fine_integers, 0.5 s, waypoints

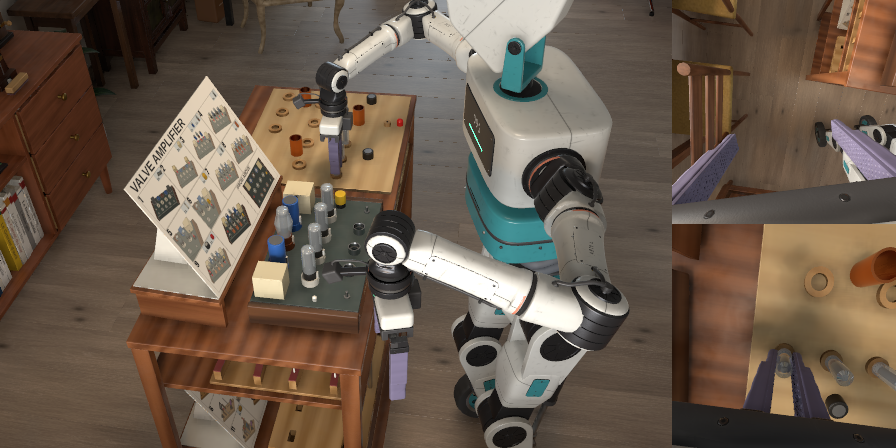R 393 -372 41, 0 0 -100, -30 -95 0, 19. L 400 441 248, 0 0 -100, 0 -100 0, 128. Base. Camera 546 1246 1233, -7 -76 -65, -99 12 -4
39305,-37176,4055,31020,-4772,28,1936,39971,44088,24797,31403,24,-3,12800,0,0,0

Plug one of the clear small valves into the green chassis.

39429,-36184,7555,31041,-4834,87,34,40056,44045,24827,31402,34,-14,12800,-1,0,-2
